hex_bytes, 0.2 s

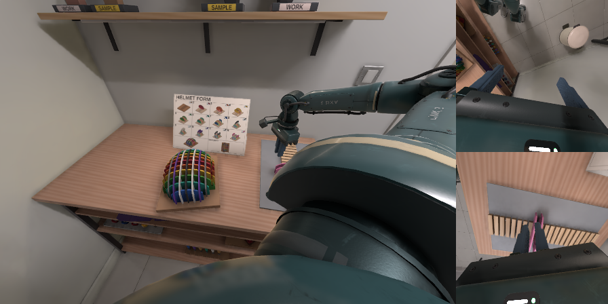R 206 413 485, 0 100 0, -24 0 97, 13. L -404 128 -147, -1 100 0, -71 0 -71, 110. Base. Head -45 41. Camera 586, 0 65 76, 100 0 0

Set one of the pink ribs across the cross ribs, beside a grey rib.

6A27AF7FA7FD8049CEE21800800800800800800000800800800800800
